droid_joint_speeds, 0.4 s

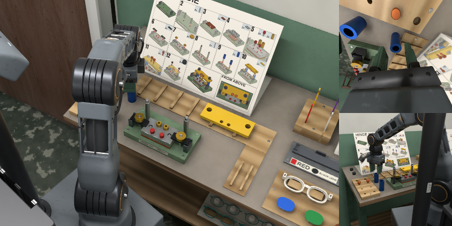R joints -35 13 109 0 57 83, 396 238 84, 0 1 -100, 74 67 1, 42. Torso joints 360. Base. Camera -248 -487 1152, 47 41 -78, 67 -74 1

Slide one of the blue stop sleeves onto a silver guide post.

[0.02, 0.10, 0.07, 0.00, -0.16, -0.02, 0.55, 0.000, 0.000, 0.000, 0.000]
